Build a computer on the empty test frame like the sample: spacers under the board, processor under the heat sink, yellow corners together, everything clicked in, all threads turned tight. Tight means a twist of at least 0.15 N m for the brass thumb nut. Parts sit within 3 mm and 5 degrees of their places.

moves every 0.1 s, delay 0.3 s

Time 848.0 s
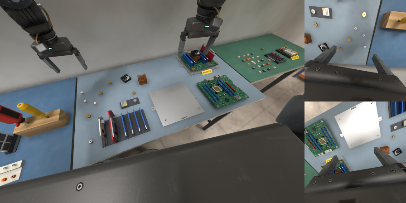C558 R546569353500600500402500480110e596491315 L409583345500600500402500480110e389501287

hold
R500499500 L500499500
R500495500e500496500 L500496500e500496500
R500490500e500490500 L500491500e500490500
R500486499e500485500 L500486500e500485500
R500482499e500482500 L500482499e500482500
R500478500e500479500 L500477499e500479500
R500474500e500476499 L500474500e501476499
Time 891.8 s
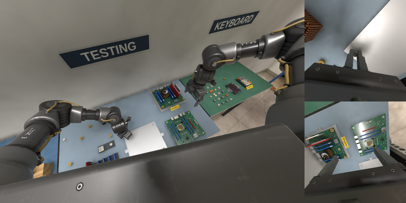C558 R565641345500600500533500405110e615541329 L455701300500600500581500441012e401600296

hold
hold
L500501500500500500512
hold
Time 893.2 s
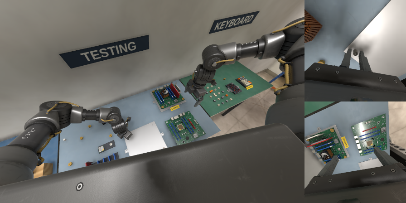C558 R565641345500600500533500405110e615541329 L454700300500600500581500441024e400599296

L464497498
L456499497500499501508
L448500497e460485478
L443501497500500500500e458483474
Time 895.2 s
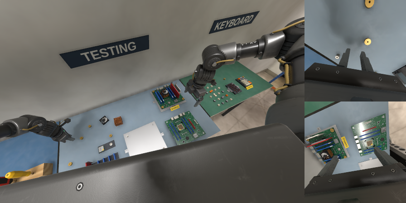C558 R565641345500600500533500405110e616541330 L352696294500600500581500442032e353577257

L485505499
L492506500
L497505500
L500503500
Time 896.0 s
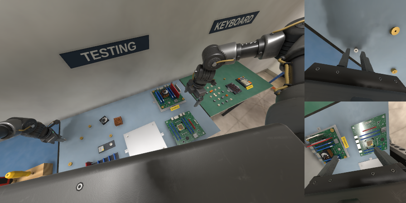C558 R565641345500600500533500405110e615541329 L336699293500600500581500442032e354580258

L500500500
L501506500
L502511500
L502513500500500499500
L501512499
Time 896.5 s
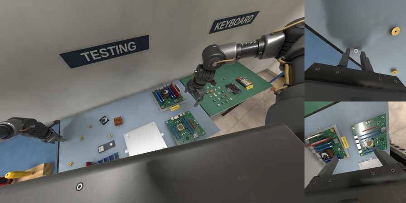C558 R565641345500600500533500405110e615541330 L336700293500600500581500442032e355581258

L500507500
hold
hold
L500500499500500500468
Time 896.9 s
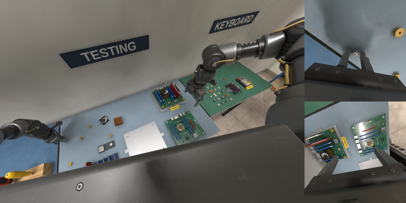C558 R565641345500600500533500405110e615541329 L337704293501600500581500442032e357585259

hold
hold
hold
hold
hold
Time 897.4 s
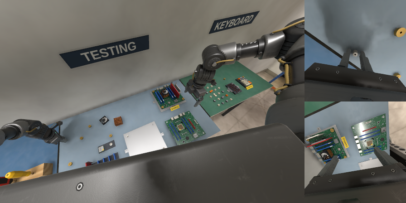C558 R565641345500600500533500405110e615541329 L336704293500600500581500442022e357585260

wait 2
L502496501500500501500
L504493501
L509490502500498500500
L517489502500496500500
L527489505500494500500
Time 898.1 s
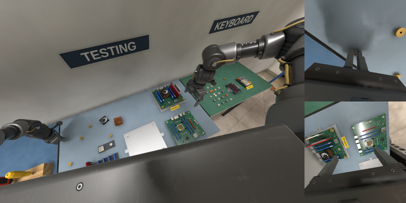C558 R565641345500600500533500405110e616541329 L337703294500600500581500442012e356584259

L535491505500492500500
L545493508500490500500e500493505
L552494509500488500500
L559495510500487500500
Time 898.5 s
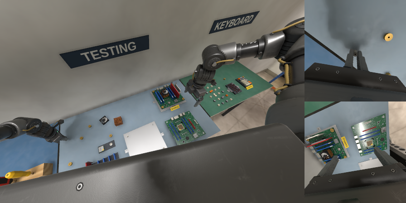C558 R565641345500600500533500405110e616541330 L343700294499600500584501446012e354581258

L561496509499487499500
L561497509499487499500
L561498510500486500500
L562499510500486500500
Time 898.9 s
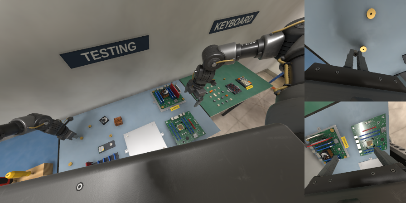C558 R565641345500600500533500405110e615541330 L367697298499600500593501462012e356580261

L561499510500486500500
L561498510500486500500e525513530
L562498510500486500500
L562498510500487500500
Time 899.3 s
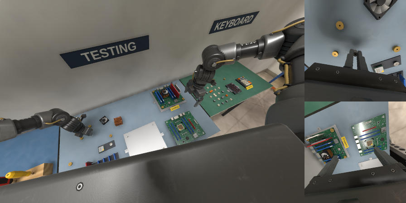C558 R565641345500600500533500405110e615541330 L389696302500600500598500479012e361584268

L561498509500487500500
L561498509500486500500
L561498510500486500500
L562498510500486500500
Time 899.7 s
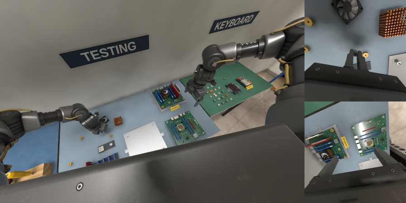C558 R565641345500600500533500405110e615541329 L414695306499600500600501498012e372590280

L562499510500486500500
L561499510500486500500e551510524
L561498510500486500500
L561497510500486500500
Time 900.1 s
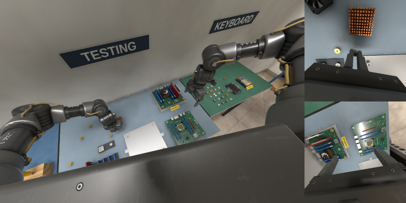C558 R565641345500600500533500405110e615541329 L440695310500600500598500518012e389596291

L561498510500487500500
L561498509500487500500
L559498509501487500500
L555498509501487500500
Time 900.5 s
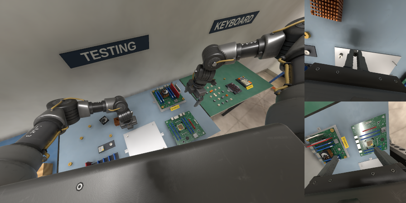C558 R565641345500600500533500405110e615541329 L468694315500600499592500539012e417601301

L550498508500489500500
L540498506500491500500
L531499504501493500500
L521501503501495499500
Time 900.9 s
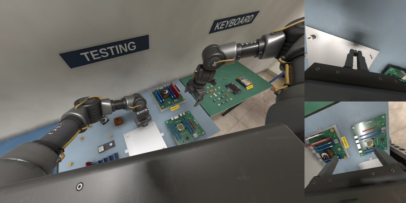C558 R565641345500600500533500405110e615541329 L489693318500600500584501554012e435603303

L513503502500497499500
L506503502
hold
hold
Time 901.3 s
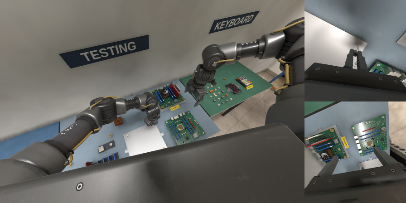C558 R565641345500600500533500405110e615541329 L504693320500600500578500563012e451602302

hold
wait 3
L499501500
L498502502
L496503504501500501500
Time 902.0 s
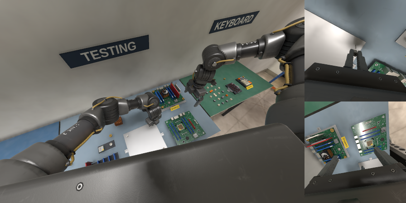C558 R565641345500600500533500405110e615541329 L505694321500600499577500563012e452602302

L496503504
L498504502
L500505500
L500506499
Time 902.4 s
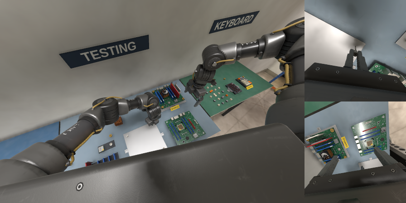C558 R565641345500600500533500405110e615541329 L504695322499600500577500563012e452602302

L500506500
L500506500
L500505500
L500505500
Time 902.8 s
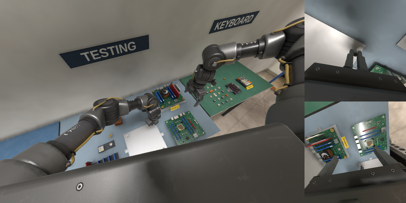C558 R565641345500600500533500405110e615541329 L503697322499600500577500563012e452603301

L500506500
L500506500
L500506500
L499506500
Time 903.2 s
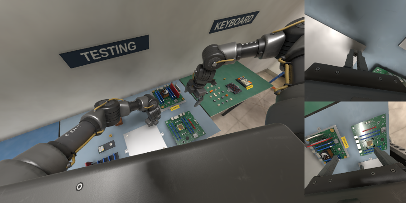C558 R565641345500600500533500405110e615541329 L504700322499600500577500563012e453604300

L499506499
L500505499
L500504500
hold
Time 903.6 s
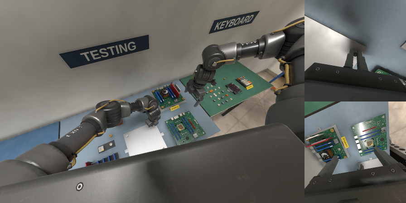C558 R565641345500600500533500405110e615541329 L503702322499600500577500563012e454605300

hold
hold
L500501500500500500512
L500500499
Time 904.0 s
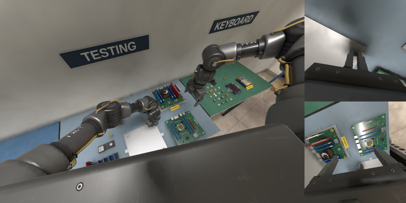C558 R565641345500600500533500405110e615541330 L504703322499600500577500563012e455606300

hold
hold
hold
hold
hold
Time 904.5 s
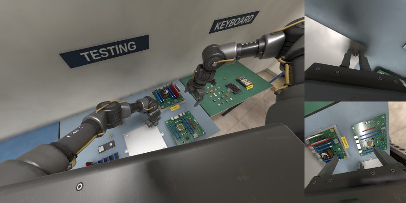C558 R565641345500600500533500405110e615541329 L504703322499600500577500563024e454606299

R499503498500498500500 L499494501500500499500
R499508496500495500500 L499487501
R498515493500489500500 L495481501499499499500
R497520492500485500500 L490480500499498500500
R497525488500479500500 L481483500500497500500
R496526486500474500500e499524502 L474489499500496500500
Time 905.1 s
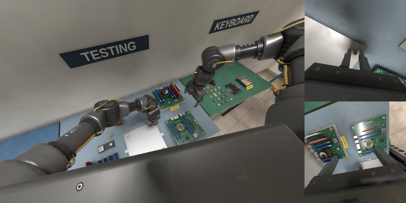C558 R565644343500600500540500408110e615543330 L503698322500600500577500564024e451604301

R495527482500469500500 L464493499500494500500e462497504
R495526481500466500500 L456494500500492500514e457490505
R494526480500464500500 L447494500500491500500e449489502
R494527480500464500500 L442495498499490500500e445493497
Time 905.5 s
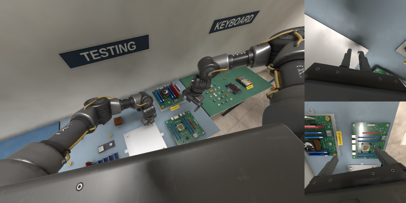C558 R564653339500600500565500424110e614549331 L495693322500600500574499567024e443603303

R494527479500464501500e496528499 L438495498499489500500
R494526480500464501500e498530497 L439494499499489500500
R495526480500465500500e495529498 L439494499500490500500
R496527481500466500500e492524500 L440494499500490500500
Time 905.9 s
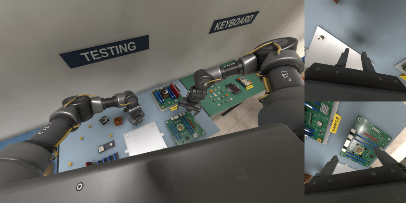C558 R561666329500600500596500472110e611560332 L470691322501600500563500578038e416599302

R496527484500470500500e492521500 L438496499500489500500
R496526487500475501500 L438498500500489500500
R497527489501481500500e497523496 L439500499500489500500
R498527491501486500500e500528492 L439501498500489500500
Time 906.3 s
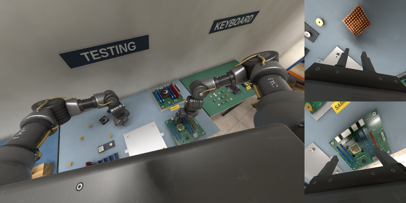C558 R559677322500600499598500519110e608571332 L444688321501600500550500587038e394596295

R499523495500491500500 L439503499500490500500
R500518498 L439505499500490500500
R499511499500499501500 L439507499500489500500
L440508499500489500500
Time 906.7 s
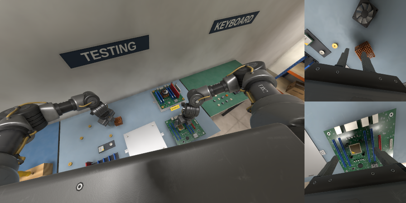C558 R559687318500600500592500539110e607579331 L422688321501600500538499593038e381593287

R500501500500500500500 L442509499500490501500
L446509499500491501500
L454508499500492500500
L462509500500493500500
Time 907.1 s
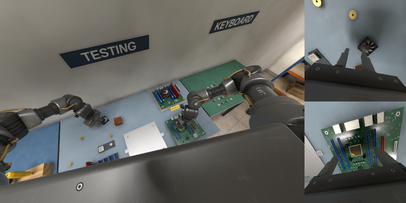C558 R558691318500600500591500541110e607583329 L397691321501600500523500597038e370591277

L472510500500495500500
L480511500500497500500
L489511499500498501500
L495510500
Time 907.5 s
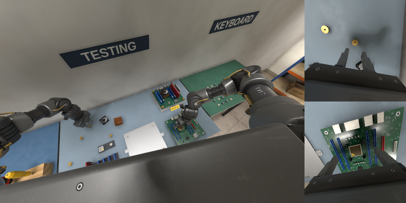C558 R558691318500600500591500541110e607583329 L379695320501600500512500599038e366590272

hold
L500501500
hold
hold
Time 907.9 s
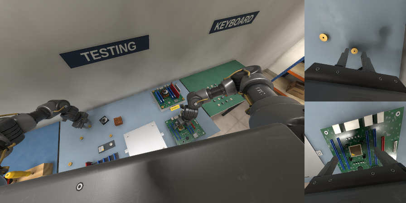C558 R558691318500600500591500541110e606583329 L374700320500600500510500599038e368592272

R500506500
R500513501
R500517501
R500517501
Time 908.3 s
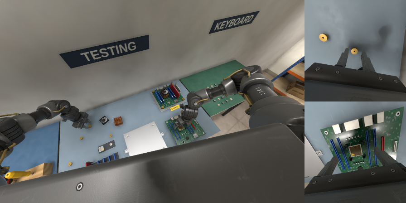C558 R558691318500600500591500541110e606583329 L374700320500600500510500599038e368593272

R500516500
R500512500501500500500
R500506499
R500502499
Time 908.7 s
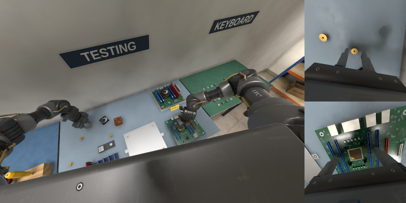C558 R559698318500600500591500541110e605587328 L374700320500600500510500599038e368593272

L500500500
R500500500500500501460
R500500500500500501460
R500500500500500500460
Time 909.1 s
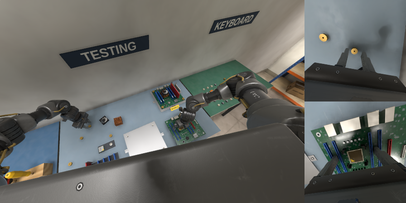C558 R558700318500600500591500541110e605589327 L374700320500600500510500599038e368593272

R500500500500500500490
R500500500500500500490
R500500500500500500490
hold
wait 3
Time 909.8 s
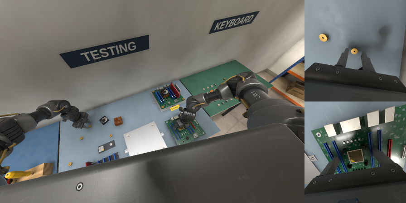C558 R558701318500600501591500541101e605589327 L374700320500600500510500599038e368593272

R499496500
R496492499499500499500
R489488497
R480486494
R470484490
R461485487e463502514
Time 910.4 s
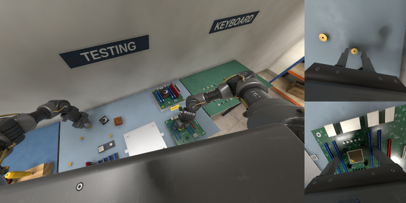C558 R556698318500600499591500541101e603588328 L374700320500600500510500599038e367593272

R452488484e450505514
R445491481e440509512
R440493479e434511507
R438496479e432512502
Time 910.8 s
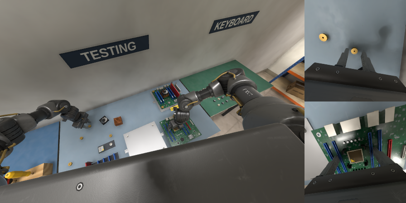C558 R541693313500600500591500540101e589589333 L374700320500600500510500599038e368593272

R439498480e432511496
R440501479501499500500e434511492
R443501480e440509488
R449502483e448507486
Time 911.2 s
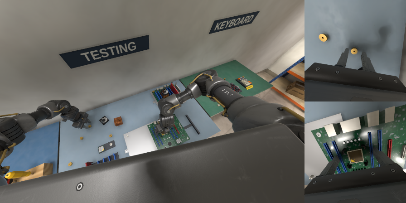C558 R517692304500600499591500540101e562594334 L374700320500600500510500599038e368593272

R458502486e459505486
R469503489e469505488
R479503492e479504491
R487503496e487503493
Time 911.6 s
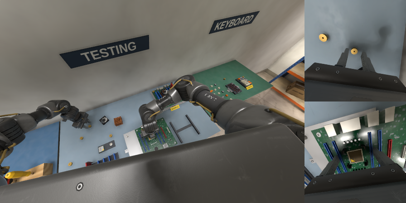C558 R495693297500600500591500541101e541598329 L375700320500600500510500599038e368593272

R494502498e494501496
Re498500499
hold
R501499500
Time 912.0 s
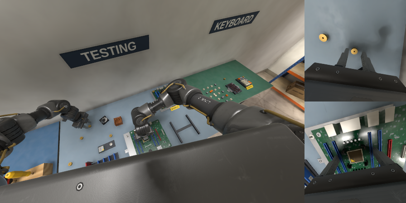C558 R489694295500600500591500541101e535599326 L374700320500600500510500599038e368593272

hold
hold
R500499500
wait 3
R495499497
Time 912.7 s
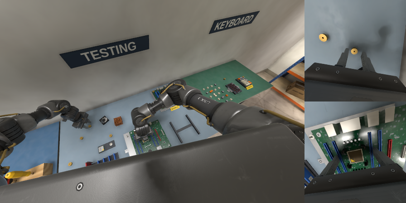C558 R488695295500600500591500541101e534600326 L374700320500600500510500599038e368593272

R489499494
R483499491
R482500491
R486501493
R491502496
R496502498
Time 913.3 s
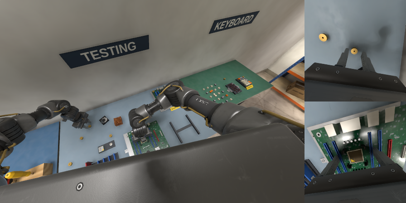C558 R483695292500600500591500541101e528601322 L374700320500600500510500599038e368593272

hold
hold
hold
hold
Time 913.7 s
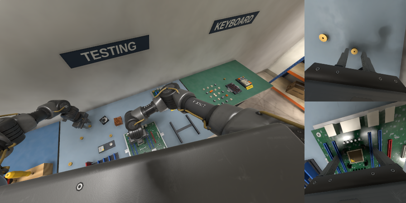C558 R480696291500600500591500541101e526601321 L375700320500600500510500599038e368593272

R500500500500501499500
R501501500
R501503500
R500504500
R500505500
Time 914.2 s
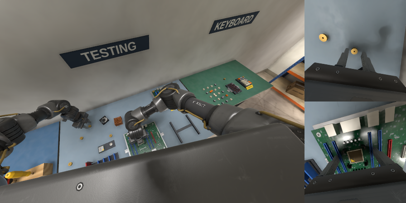C558 R480697291501600500591500541101e526602320 L374700320500600500510500599038e368593272

R500505500
R500503500
R501501500
hold
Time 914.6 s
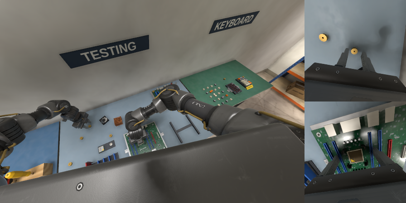C558 R480699291501600500591499541101e526603320 L374700320500600500510500599038e368593272

hold
hold
hold
L501505499
